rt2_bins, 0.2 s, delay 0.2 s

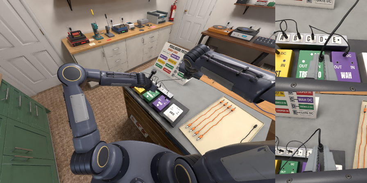R 511 -244 324, 49 -32 -81, -56 -83 0, 10. L 543 -67 168, 49 -49 -72, -71 -71 0, 9. Base. Camera 49 10 688, 64 8 -77, 12 -99 0

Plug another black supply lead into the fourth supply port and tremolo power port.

0 133 132 123 125 124 130 255 139 120 109 128 129 128 255 128 128 128
